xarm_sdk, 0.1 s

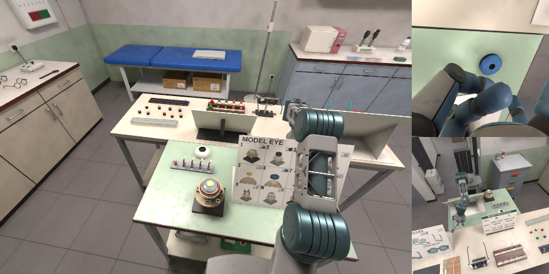R 673 -187 52, -4 -31 -95, -60 -76 27, 40, tips 0 14 141, 126 0 136, 0 72 157, 24 0 99. Base. Camera 21 177 733, 71 12 -69, 17 -99 0
arm.set_servo_cartesian([672.9, -187.4, 51.5, 164.2, -9.0, -35.6])
arm.set_gripper_position(211)
arm.move_thumb(0.0, 13.5, 140.7)
arm.move_index(126.2, 0.0, 135.6)
arm.move_middle(0.0, 72.3, 157.2)
arm.move_ring(23.7, 0.0, 98.7)
base.move(0.0, 0.0, 0.0)

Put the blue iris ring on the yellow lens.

arm.set_servo_cartesian([674.5, -188.1, 47.0, 164.2, -9.0, -35.6])
arm.set_gripper_position(208)
arm.move_thumb(0.0, 12.9, 141.0)
arm.move_index(125.9, 0.0, 136.1)
arm.move_middle(0.0, 72.4, 157.2)
arm.move_ring(23.6, 0.0, 98.7)
